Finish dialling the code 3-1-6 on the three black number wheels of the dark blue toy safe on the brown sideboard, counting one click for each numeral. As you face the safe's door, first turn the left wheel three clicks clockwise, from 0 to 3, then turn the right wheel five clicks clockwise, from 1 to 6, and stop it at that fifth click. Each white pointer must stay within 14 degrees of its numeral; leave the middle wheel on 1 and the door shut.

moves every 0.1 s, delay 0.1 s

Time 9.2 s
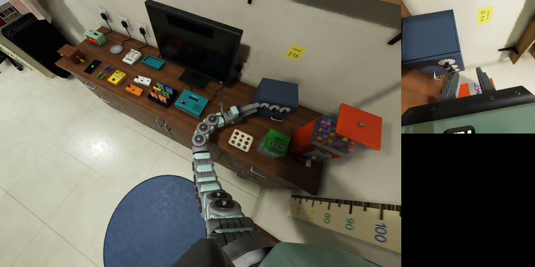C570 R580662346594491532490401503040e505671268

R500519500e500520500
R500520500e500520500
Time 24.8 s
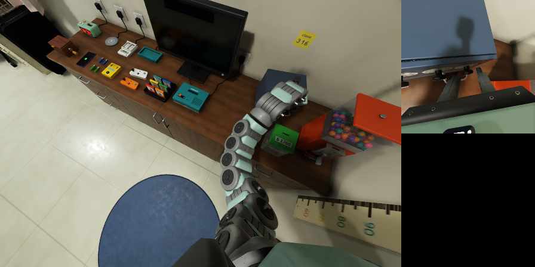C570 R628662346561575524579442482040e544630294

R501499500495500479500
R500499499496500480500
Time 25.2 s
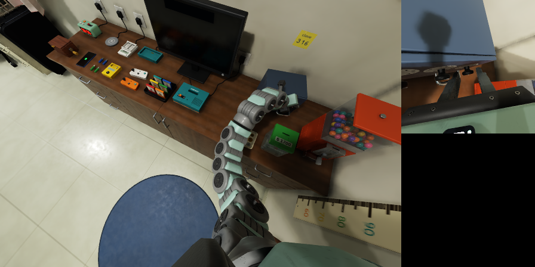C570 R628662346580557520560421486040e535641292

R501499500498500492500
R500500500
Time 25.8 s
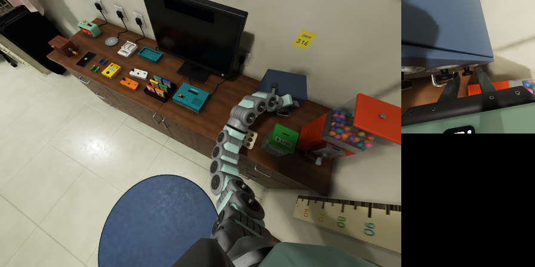C570 R628661346585549519552415488040e534644291

hold
hold
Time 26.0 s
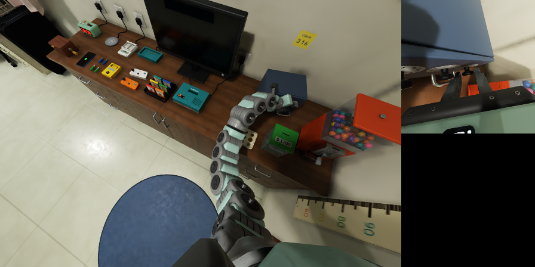C570 R628661346585549519552415488026e534643291

hold
R500501500500500501500
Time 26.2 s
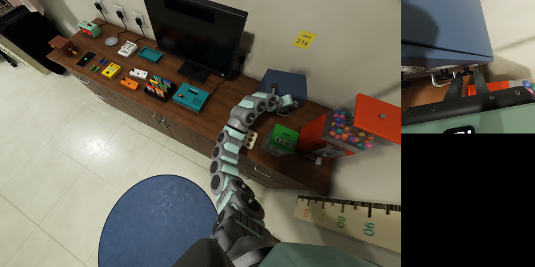C570 R628661346585549519552415488025e534643291

R500501500501500505500
R500501499502500509490e503486505
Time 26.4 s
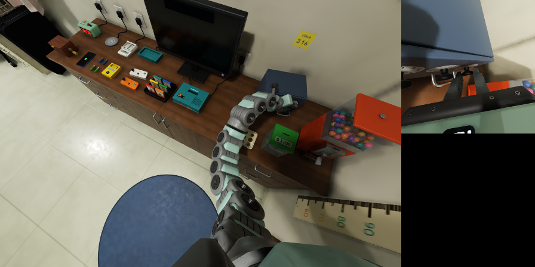C570 R628661346584551519554417488025e534642291

R500502499504500514500
R500502499504500517500
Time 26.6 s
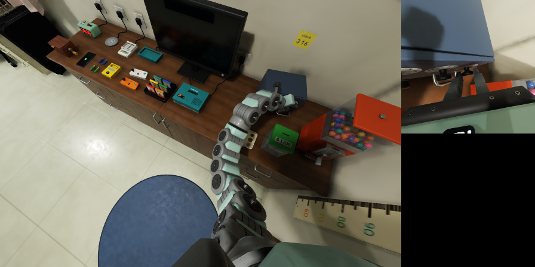C570 R628662346578559521562423486025e536638292

R499502499504501518500
R499502500504501518500
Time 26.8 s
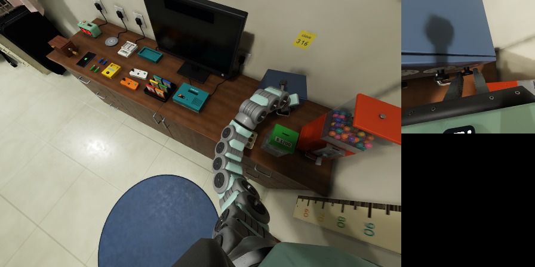C570 R628662346569568523572432484025e540633293

R499502500505501518500
R499502500505501518500
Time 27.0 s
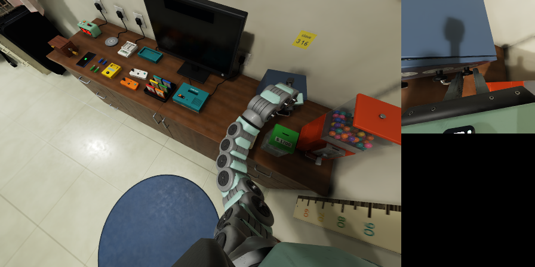C570 R627662346559576525580443482025e546628294

R499502500504501518500
R499502500504501517500
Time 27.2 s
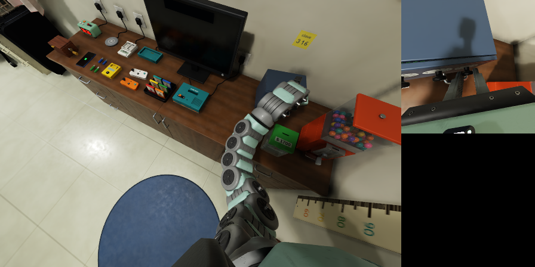C570 R627662347549583528587455481025e552623294

R499502500504501518500
R499502500505501518500
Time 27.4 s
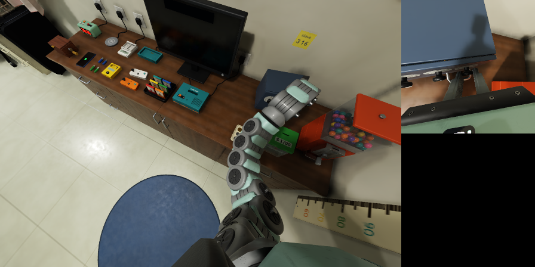C570 R627662347538588530592467480025e560619293

R499502500505501518500
R499501500504501518500
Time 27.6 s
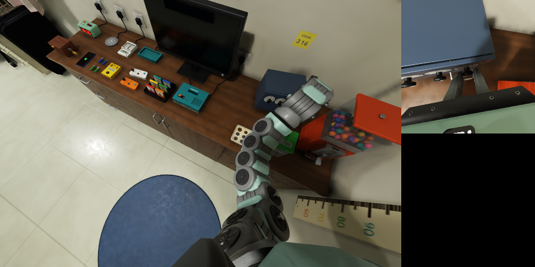C570 R627662347526591533596481478025e568616290

R499501501504501518500
R499501501504501518500
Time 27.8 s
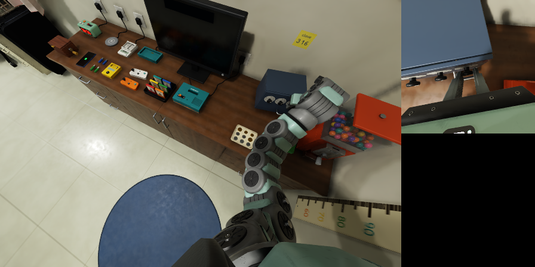C570 R626662347513593536597495478025e578613286

R499501500504501515500
R499501500503500512500
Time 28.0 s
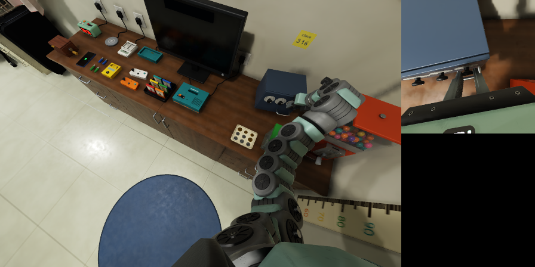C570 R626662347502592538597507477025e587611282

R500501500502500506500
R500501500
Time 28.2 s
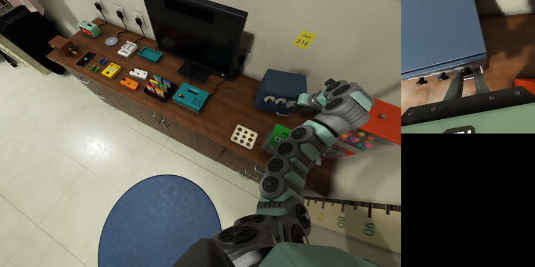C570 R626662347497592539597513477025e592610279

R500501500500500500500
hold
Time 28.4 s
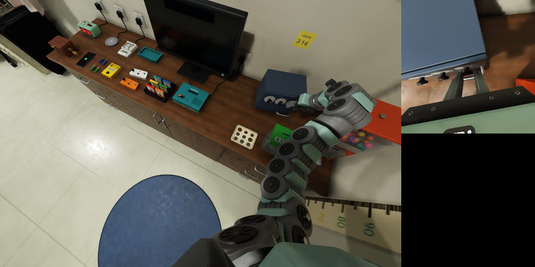C570 R626662347497592540597513477025e592610279

hold
R500501500500500500514
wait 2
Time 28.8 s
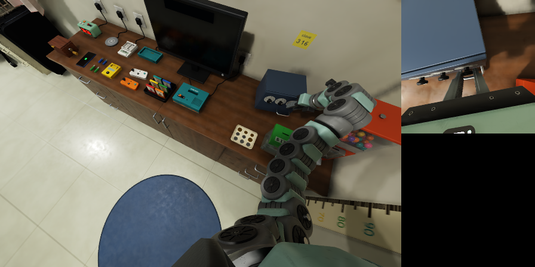C570 R626662347497592540597513477025e592610279

hold
hold
